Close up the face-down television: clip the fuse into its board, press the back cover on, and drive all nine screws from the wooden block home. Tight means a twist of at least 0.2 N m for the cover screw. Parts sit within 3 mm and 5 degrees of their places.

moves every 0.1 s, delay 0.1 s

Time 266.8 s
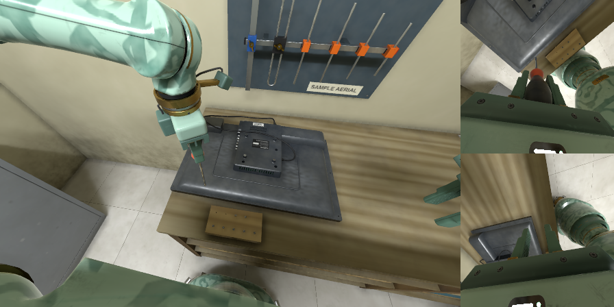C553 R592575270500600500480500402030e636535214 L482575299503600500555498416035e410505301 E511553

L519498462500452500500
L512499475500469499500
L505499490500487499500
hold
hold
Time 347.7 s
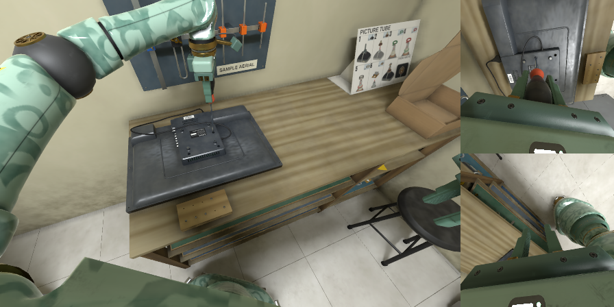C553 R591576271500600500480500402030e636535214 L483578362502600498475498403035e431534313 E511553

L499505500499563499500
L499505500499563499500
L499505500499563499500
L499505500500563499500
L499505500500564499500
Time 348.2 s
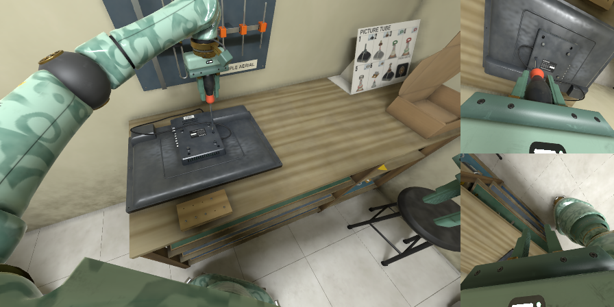C553 R591576271500600500480500402030e635535214 L483578362498600497402498479035e434540314 E511553

L500505500500564500500
L500505500499564500500
L500505501499563500500e501512498
L499504501499559499500e499510499
L499500500500539499500e499505500
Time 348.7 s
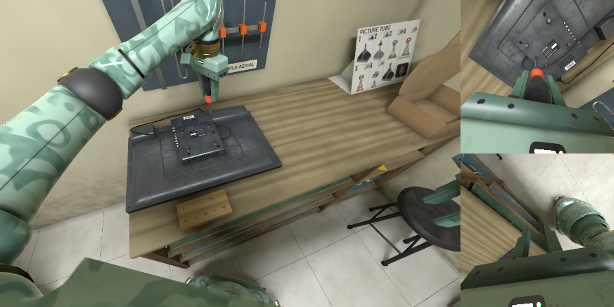C553 R591575271500600500480500402030e635536215 L483578362496600500438497578035e435545313 E511553

L499496500500512500500
L500496499500479500500
L500496499500453500500
L500498499501442500500
L500499499501439500500
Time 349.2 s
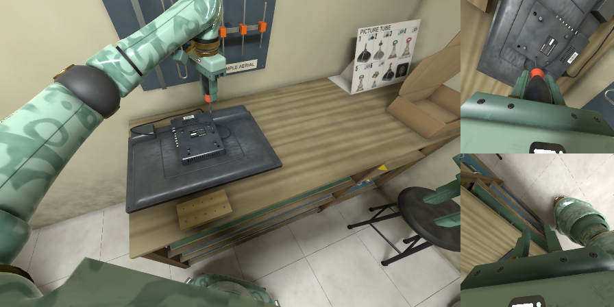C553 R591575271500600500480500402030e635535214 L483578362497600499422498563035e434541313 E511553

L500499499500439500500
L500498499500439500500
L500499499500438500500
L500499499500438500500e496492500
L500499499500439500500
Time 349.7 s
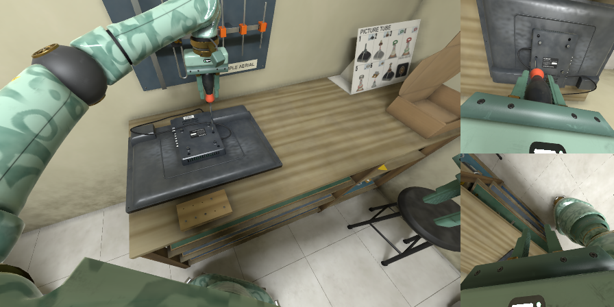C553 R591576271500600500480500402030e636535214 L483578362499600497409498459035e432535313 E511553

L501499499500439500500
L501499499500438500500
L500499500500439500500
L500499500500438501500
L500499500500439501500
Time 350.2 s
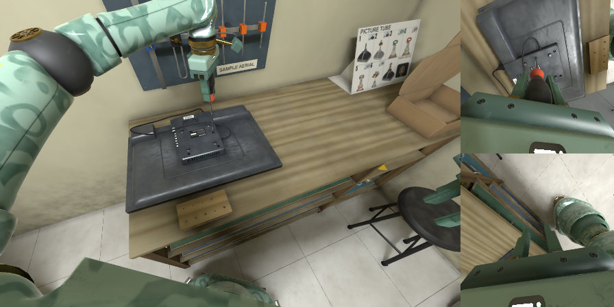C553 R591575270500600500480500402030e636535214 L483578362503600498497498400035e430529313 E511553

L500499500500439500500
L500499500500439500500
L500498500500438500500
L500499500501439500500e500482497
L499499500501439500500
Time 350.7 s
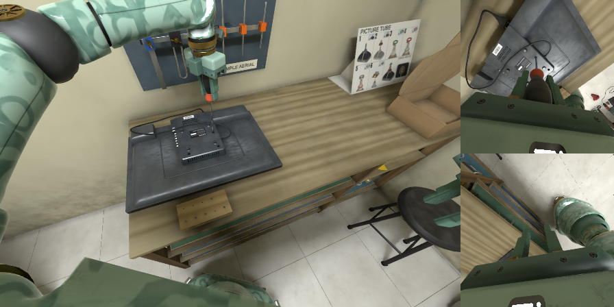C553 R591575270500600500480500402030e636535214 L484577362503600501588498452035e429522312 E511553

L499499500500438500500
L500499499500438500500
L499499499500439500500
L499498499500439500500
L499499499500439500500
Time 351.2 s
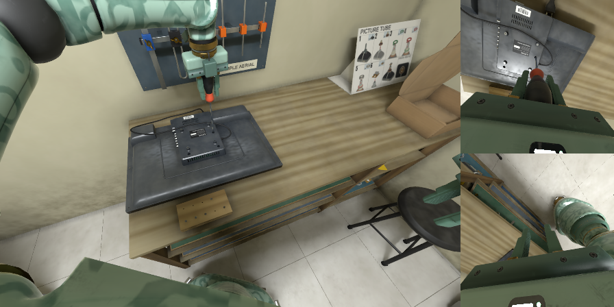C553 R591576271500600500480500402030e635535214 L483578362500600503581498558035e431514310 E511553

L499499500501439500500
L499499500501443500500
L500499499500464500500
L500501499500486500500
L500502499
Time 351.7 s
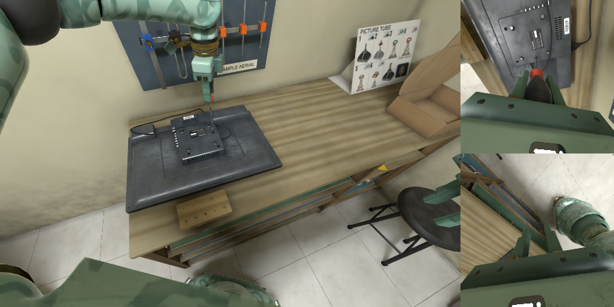C553 R591575271500600500480500402030e635535214 L483578362498600502507498600035e435510309 E511553

L500502499500500500500
hold
hold
L500499500
L500498500
L499498500
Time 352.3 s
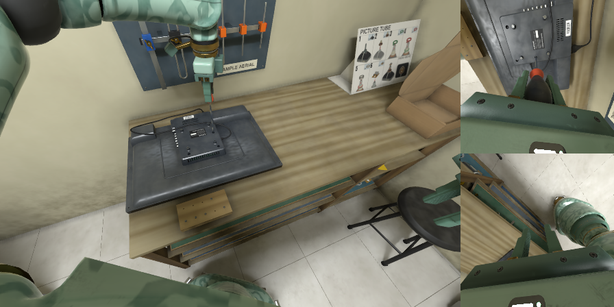C553 R591576271500600500480500402030e636535214 L483578362498600502507498600035e435510309 E511553

hold
L499500499
L500502499
L500502499
hold
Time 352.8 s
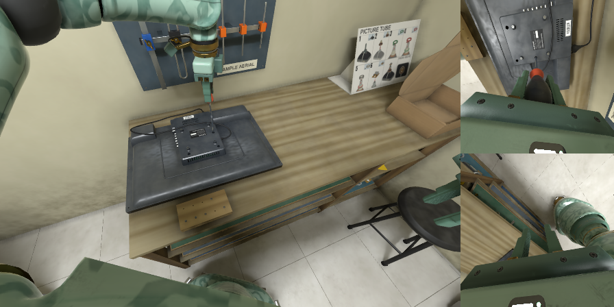C553 R591575271500600500480500402030e636535214 L483579362498600502507498600035e435510309 E511553

hold
hold
L500503500
L500505500500504500500
L500505500500523500500
L500505500500545500500
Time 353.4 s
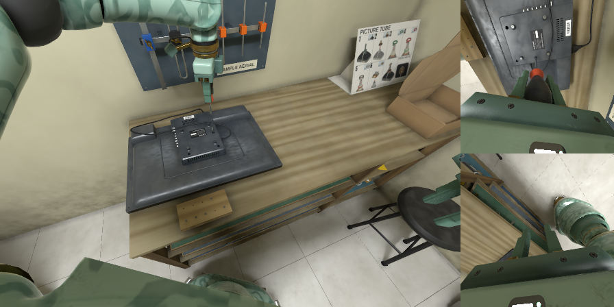C553 R591576271500600500480500402030e636535215 L483579362498600502512498599035e434511310 E511553

L500505500500558500500
L500505500500561500500
L500505500499561500500e492515503
L500505501499560499500e493516503
L500505500499561499500e494516503
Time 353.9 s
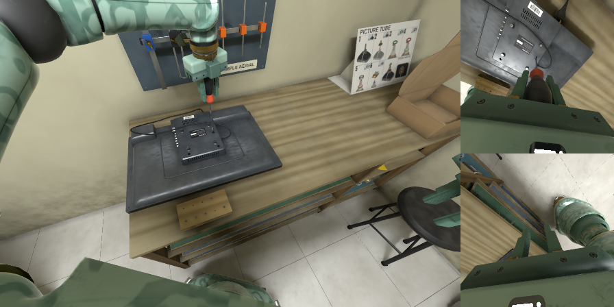C553 R591575271500600500480500402030e635535214 L483579362500600503591498542035e430518311 E511553

L500505499500560499500
L500505499500561499500
L500505500500561500500
L500505500500560500500
L500505499500560499500
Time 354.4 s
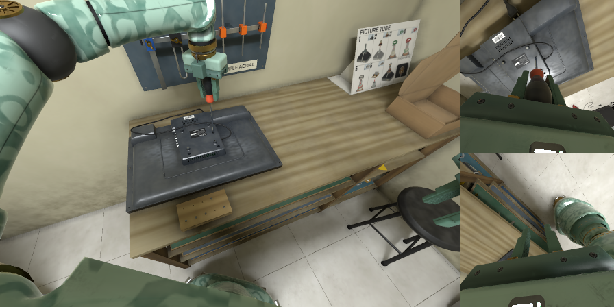C553 R592576271500600500480500402030e635535214 L484579362503600501580498441035e429526313 E511553

L500506499500560499500
L500506500500560499500
L500506500499561500500
L500506500499561499500
L499506499500561499500
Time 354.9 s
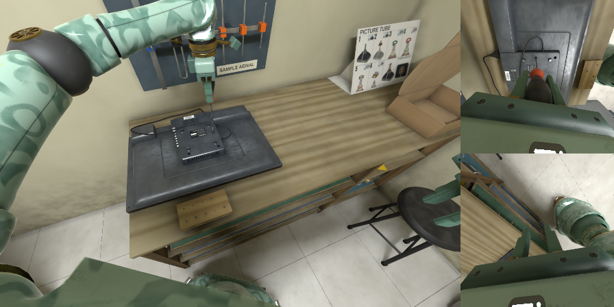C553 R591576271500600500480500402030e636535215 L484579362502600497487498401035e431533313 E511553

L499506499500561499500
L499506499500561499500
L499506500499557500500
L499506500500538500500
hold
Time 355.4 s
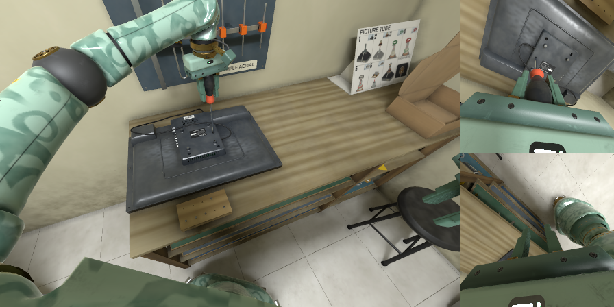C553 R591576271500600500480500402030e636535215 L483579362499600497409498458035e433538314 E511553

hold
hold
L500482499
L500460494500500500500
L499456476500489500500e482465496
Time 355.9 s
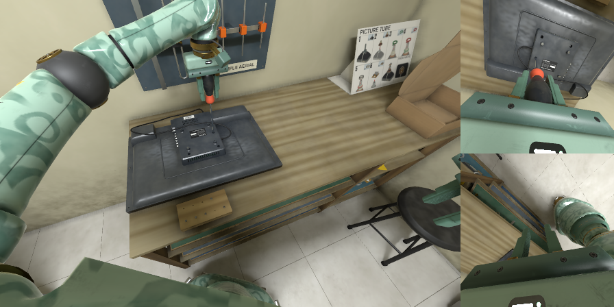C553 R591576270500600500480500402030e636535214 L483574361499600497407498464035e432533313 E511553

L499471456500476500500
L497488444499469500500
L497496439498468499500
L498500437498468500500
L498500436498468500500
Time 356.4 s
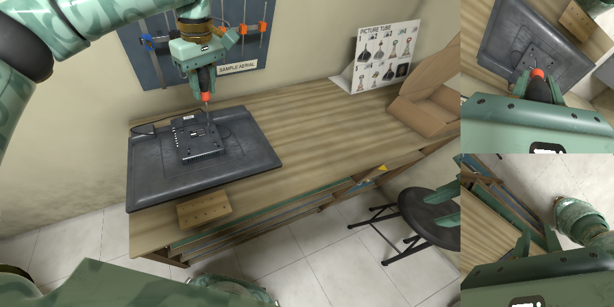C553 R591575270500600500480500402030e636535214 L482564337501600498431499427035e415521308 E511553

L498500437498468500500
L498500438499468500500
L498500437499468500500
L498500438499468500500
L498504439498468500500
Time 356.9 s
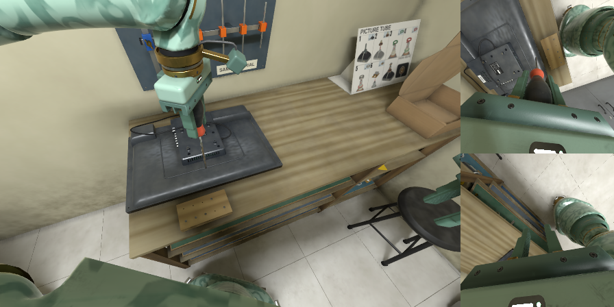C553 R591575270500600500480500402030e636535214 L481565305502600499482499402035e407510302 E511553

L499510445498468500500
L499525462499468499500
L500537480499470500500
L500528493499481500500
hold
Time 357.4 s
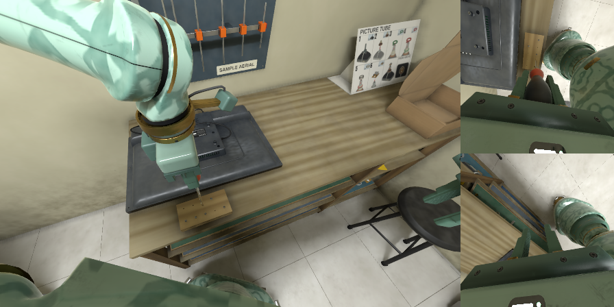C553 R591575271500600500480500402030e636535214 L480576286503600499535498407035e410508302 E511553

hold
hold
L500507500
L500514500
L500517499
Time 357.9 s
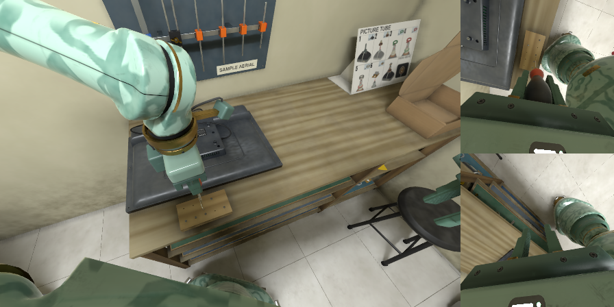C553 R591575271500600500480500402030e636535214 L480579286503600499538498407035e410509303 E511553

L500516499
L500512500
L500508500
L500505500
L500504499
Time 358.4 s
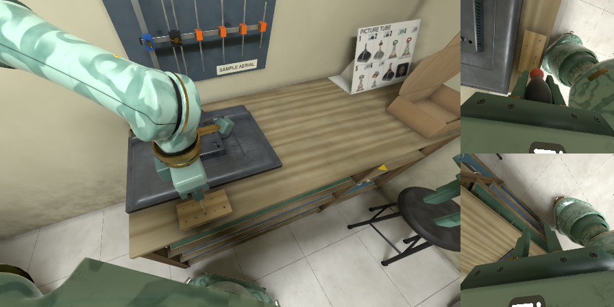C553 R591575270500600500480500402030e636535214 L481586285503600499538498407035e411513305 E511553

hold
L500500500
L499492500
L497482500
L485472502
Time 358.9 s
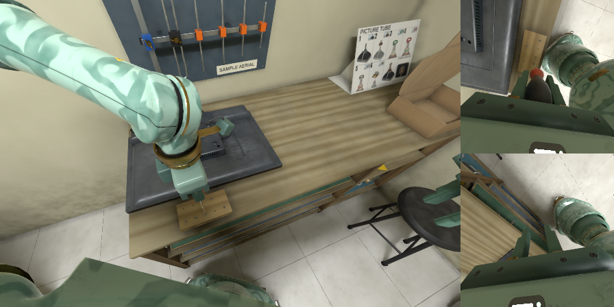C553 R591575270500600500480500402030e636535214 L480584285503600499538498407035e410511304 E511553

L474469504
L479479503
L491492501
hold
hold
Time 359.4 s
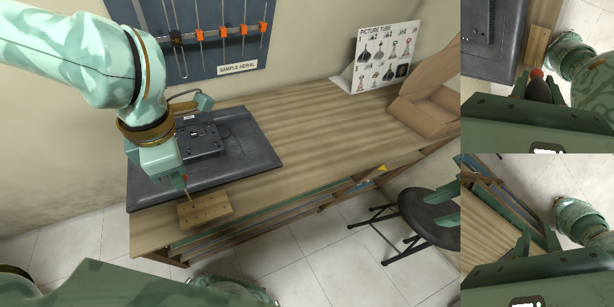C553 R592575270500600500480500402030e636535214 L473574287503600499538498407035e400508298 E511553

hold
L497490502
L493481507500496500500
L478481521500476500500
L463489535500454500500
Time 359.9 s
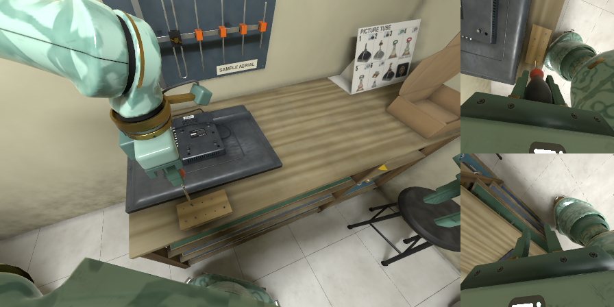C553 R591575271500600500480500402030e635535214 L471570289503600499543498410035e395506293 E511553

L454495543500443500500
L453498544500440501500
L454499544500441501500
L454500544501441501500
L452500545501439501500e485513487
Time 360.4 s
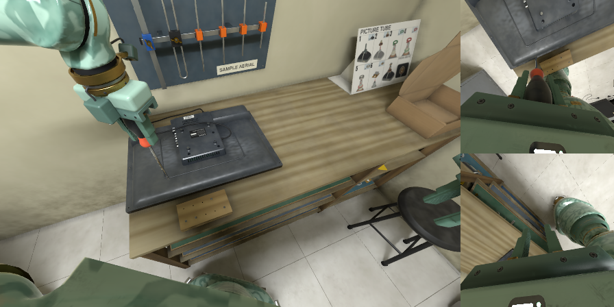C553 R591575271500600500480500402030e635535214 L448568312504600502599497489035e379511280 E511553

L451500545500440502500e491511493
L451500545500440502500e495511498
L453500545500440502500e499507502
L452499545501439501500e502500503
L452499544501440501500
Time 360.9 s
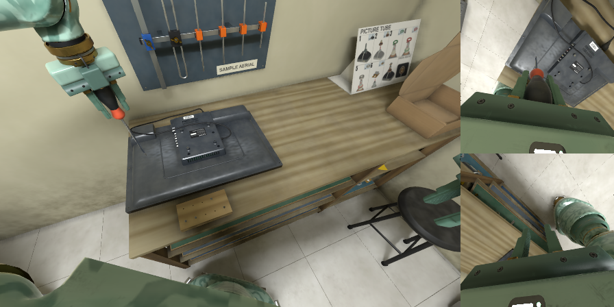C553 R591575270500600500480500402030e636535214 L424568335500600502557498582035e377515279 E511553

L452499544501440502500
L453501544501442502500
L454503544501453502500e518502522
L457509541501467501500
L470526528501483501500
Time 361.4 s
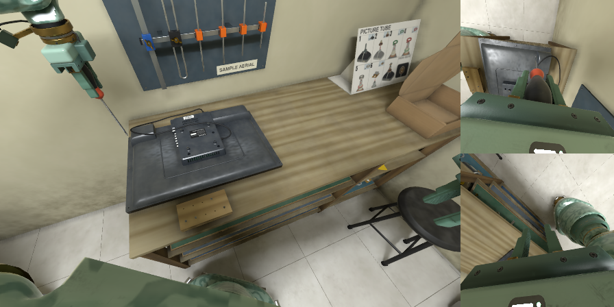C553 R591575271500600500480500402030e636535214 L400568358498600500466499594035e385515288 E511553

L485538514
L495528504
L499511501501500501500
L501501500
hold
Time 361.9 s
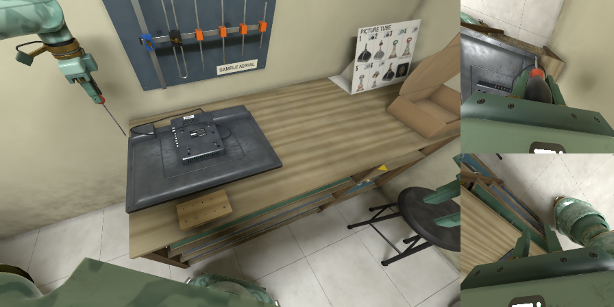C553 R592575270500600500480500402030e636535214 L394580363497600501457498590035e386520291 E511553

hold
hold
L503504500
L505508501
L504508502
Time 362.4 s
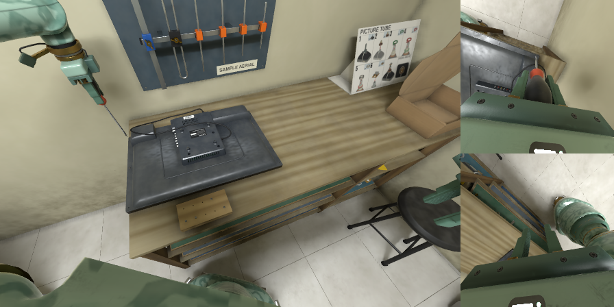C553 R591575271500600500480500402030e636535214 L395582364497600501457498590035e387520292 E511553

L501505501
L500504499
L500504499
L500504499
L500503500
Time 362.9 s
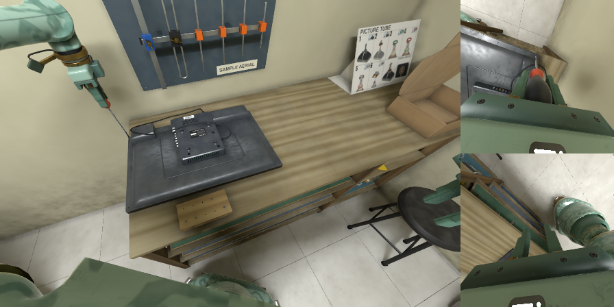C553 R591575270500600500480500402030e636535214 L395585364497600501457498590035e387522292 E511553

hold
L500500500
hold
hold
L500502499
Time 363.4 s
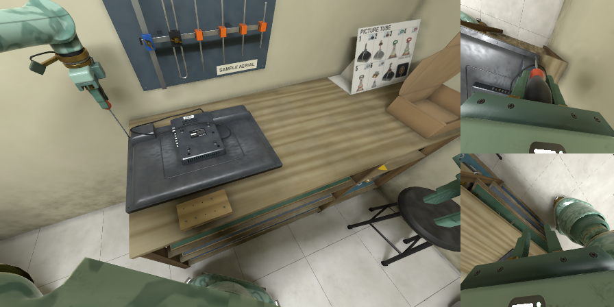C553 R591575270500600500480500402030e636535214 L395586364497600501457498590035e387522292 E511553

L500506499501504500500
L501505496502524501500
L502505494504546502500
L502506493504559504500
L502506492504562505500e483508484
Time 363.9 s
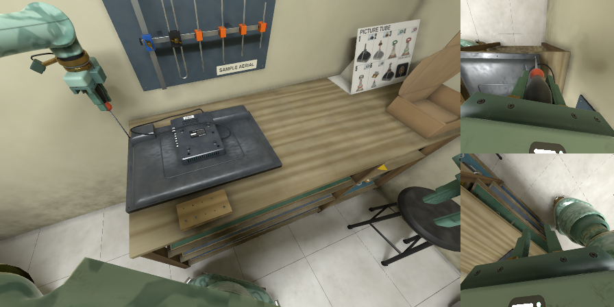C553 R591576271500600500480500402030e635535215 L396586362495600508509492599035e382524288 E511553

L502506492503562507500
L502506492503561508500
L502506492502561509500
L502507492501562510500
L502506495499561510500
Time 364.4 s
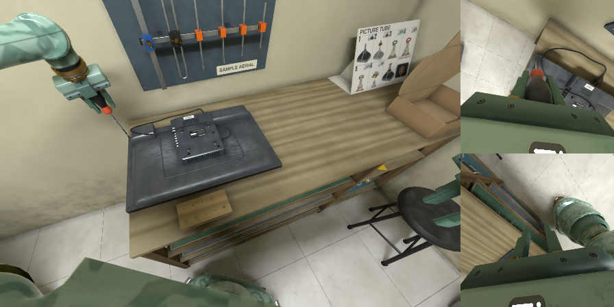C553 R591576271500600500480500402030e635535215 L398587358495598520593497537035e374529280 E511553

L501506498496562511500e499503499
L500505500495562511500e501500501
L499505499495561511500
L499505499496561510500
L499505500496561511500
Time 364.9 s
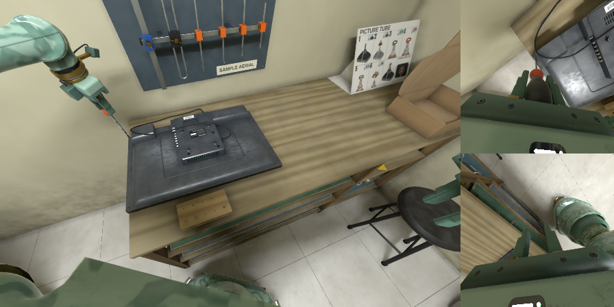C553 R591576271500600500480500402030e635535215 L399587357497598518575514435035e374530280 E511553

L499505500496561511500
L498505500496561511500
L498505500496561510500e502500503
L498505500496561510500
L498505500497561511500
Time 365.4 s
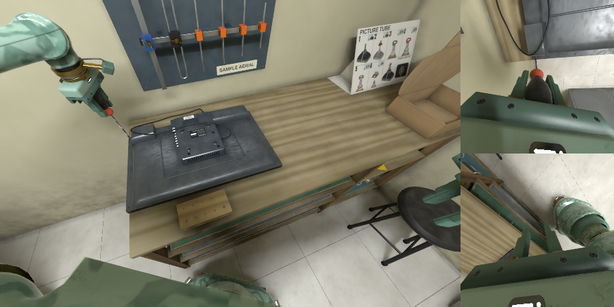C553 R591576271500600500480500402030e635536215 L398587357496599514476513404035e375531282 E511553

L498505501497562511500
L498505501496561510500
L498505501496561510500
L499505501497561510500
L499505501497561510500e499503500
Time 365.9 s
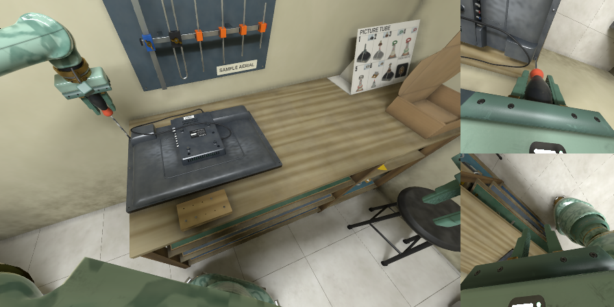C553 R591576271500600500480500402030e635536215 L398587357492599514403495477035e376533282 E511553

L499505501496561510500e499501499
L499505501496557509500
L499505501497537506500
L499505500499516502500
hold
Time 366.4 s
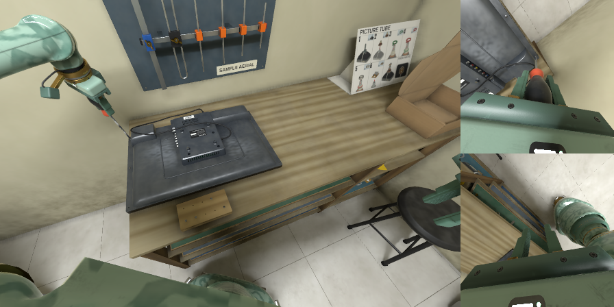C553 R591576271500600500480500402030e635535215 L398587357490598516415483549035e375533282 E511553

hold
L499500500
L499496500500497499500
L500496499501477496500
L500497498503455492500
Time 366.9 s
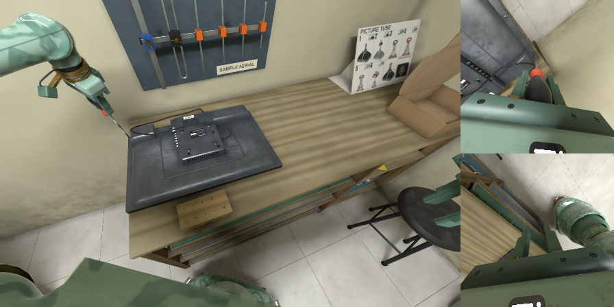C553 R592575270500600500480500402030e636535214 L398586357491598516409485539035e375533281 E511553

L501498499504444490500
L500499499504442490500
L501499499504441490500e501495502
L501499499504442491500
L501499500504441490500
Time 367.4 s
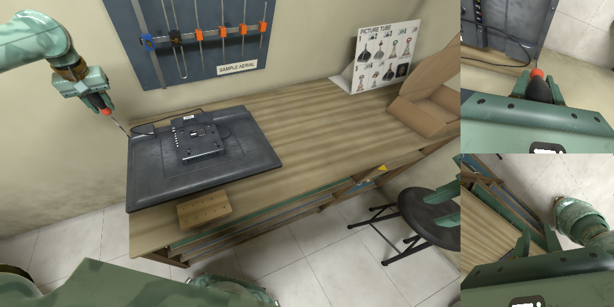C553 R591575270500600500480500402030e636535214 L398586357493599514419503441035e375531281 E511553

L501500500504441490500
L500500500503442490500e500495500
L500499499503442490500
L501498500504442490500
L500499500504441490500
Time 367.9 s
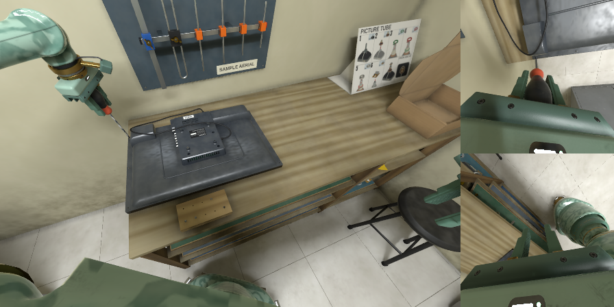C553 R591575270500600500480500402030e636535214 L399585357497599515514515402035e375530280 E511553

L500500500504442490500
L500500500504442490500e499497499
L500499500504442491500
L500498500504441490500
L500499500504442490500
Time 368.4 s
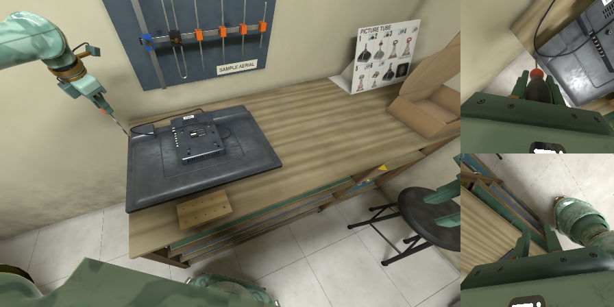C553 R591575270500600500480500402030e636535214 L398586357497598519593510465035e374529279 E511553

L500499500504441490500e500495500
L500499500504441490500
L499499499504441490500
L499499499504442490500
L499499500504442490500
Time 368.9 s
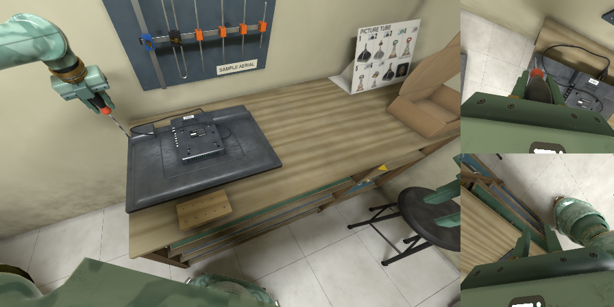C553 R591575270500600500480500402030e636535214 L398586357494598520576492565035e374528279 E511553

L500499500504442490500e502493503
L499499499504441490500
L499499499504441490500
L500500499504445491500
L500500499503464494500
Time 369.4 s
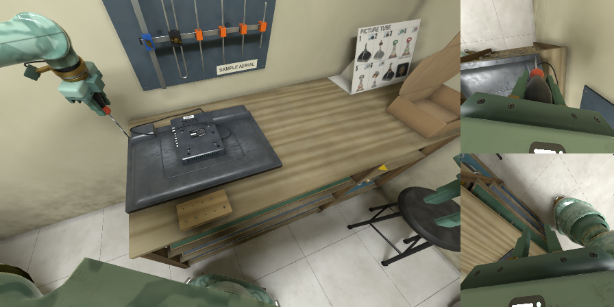C553 R591575270500600500480500402030e636535214 L398586357491598518481480596035e376525280 E511553

L500500499
L500502500
L500503500500500500500
hold
hold
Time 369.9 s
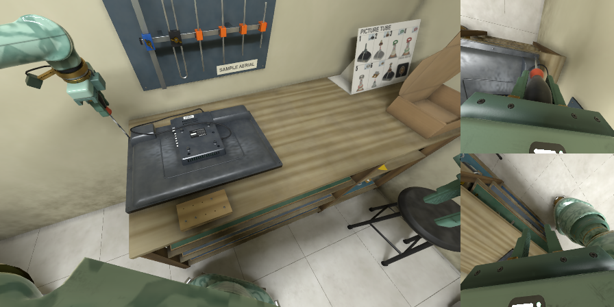C553 R591575270500600500480500402030e636535214 L398587357490598518469479593035e376525280 E511553

L499502500
L499504501499504501500
L500505501498524504500
L500505501497546508500e498503498
L499505501496558509500e498503498
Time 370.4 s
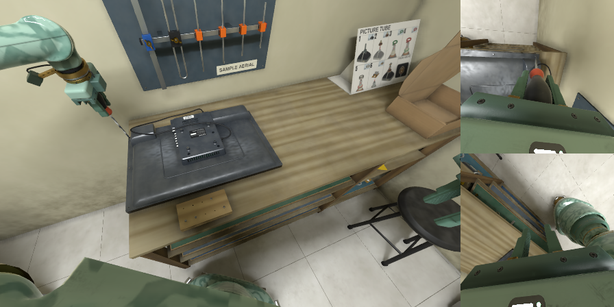C553 R591575271500600500480500402030e635535215 L398587358491598519501481598035e375526281 E511553

L499505501496560510500
L499505501496561510500
L500505501496561510500
L499505501496562510500
L500505500496562510500
